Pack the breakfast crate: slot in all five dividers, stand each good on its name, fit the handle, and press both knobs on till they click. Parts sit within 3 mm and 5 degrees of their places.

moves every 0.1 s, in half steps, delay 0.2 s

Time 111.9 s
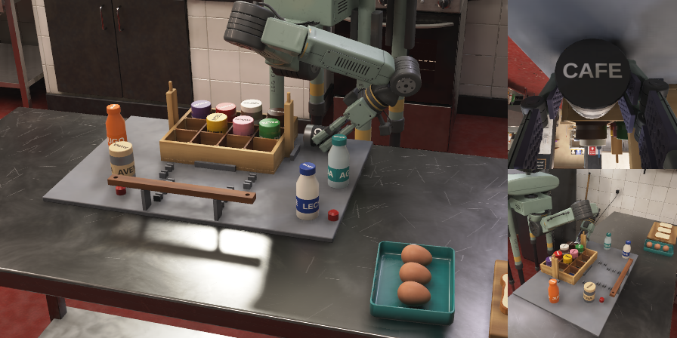C528 R532709678433570525465500406050e488637669

R502480500
R502464498496502499500e489492508
R501462494486508501500e487496506
R500472490478512502500e494488511
R502482489476512502500e499482514
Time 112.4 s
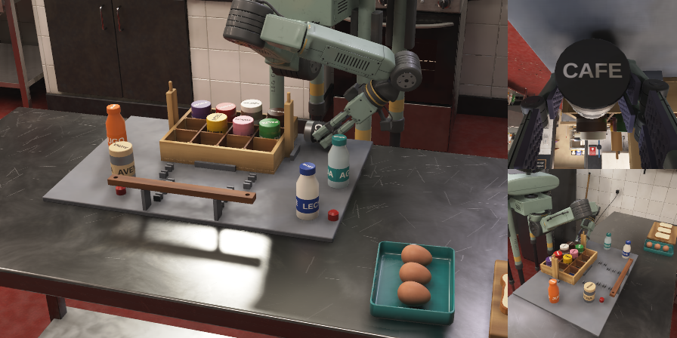C528 R532705678433570525465499406050e487636670

R501490492478510504500e497492507
R501494492482510501500e496502501
R501494492482510501500e497496505
R501494494482510501500e499488508
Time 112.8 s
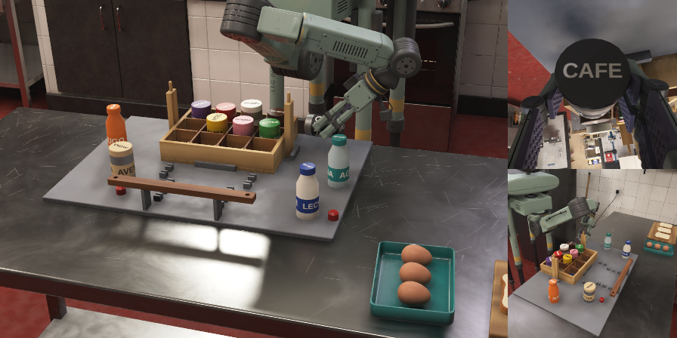C528 R533701676434573518457483411050e486634672

R501494494482510501500e496498503
R501496494482510499500e494506499
R501498494482510499500
R501496494482510499500
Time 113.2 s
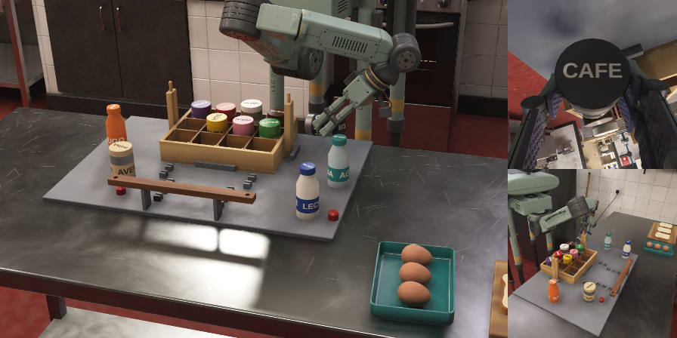C528 R533700674435575513450471418050e485633673

R501496494482510499500e496502501
R501496496482510499500e493512495
R501498494484510499500
R501496494484510499500
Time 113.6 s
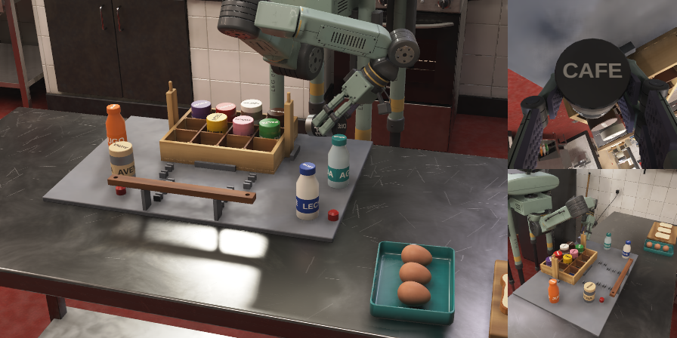C528 R533699673436577507444461427050e484633673

R501496496482512499500
R501498496482512499500
R501498494483510497500e497496505
R501498494481510497500e494502501
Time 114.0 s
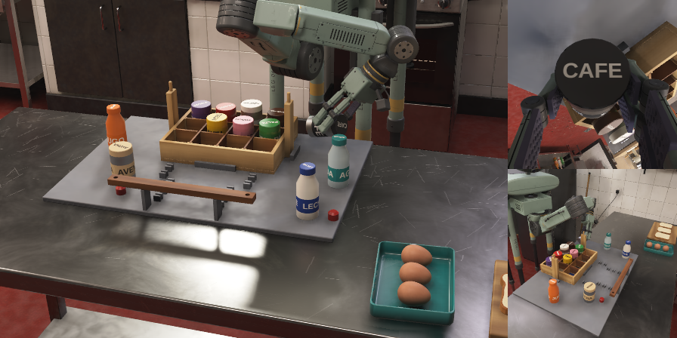C528 R533698671438578502438452438050e483631675

R501498494481512497500
R501498494481512497500e496500503
R501496496483510497500
R501498496483510497500e496502501
